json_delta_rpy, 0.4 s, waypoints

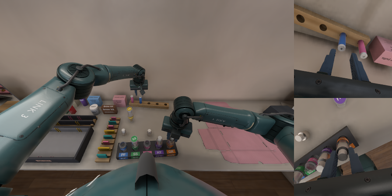R 337 -120 960, 0 0 -100, -31 -95 -1, 25. L 661 53 968, 30 3 -96, -7 100 1, 33. Base. Head 0 41. Camera 113 0 1408, 75 0 -66, 0 -100 0

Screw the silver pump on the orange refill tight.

{"right": {"position": {"x": 0.5, "y": 0.0, "z": -0.2}, "rotation": {"roll": -0.4, "pitch": -0.1, "yaw": 51.4}}, "left": {"position": {"x": 0.1, "y": 0.0, "z": -0.3}}, "base": {"forward": 0.0, "left": -0.2, "turn_left": 0.0}}
